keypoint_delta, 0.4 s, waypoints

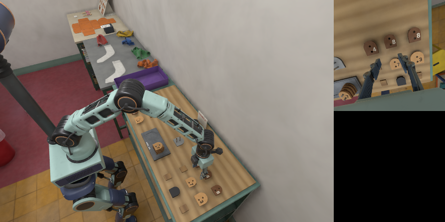R 135 905 418, -1 100 0, 44 1 -90, 61. Base. Camera 995, -2 73 68, 100 3 0

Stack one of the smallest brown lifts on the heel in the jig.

R593531426504501499504500499
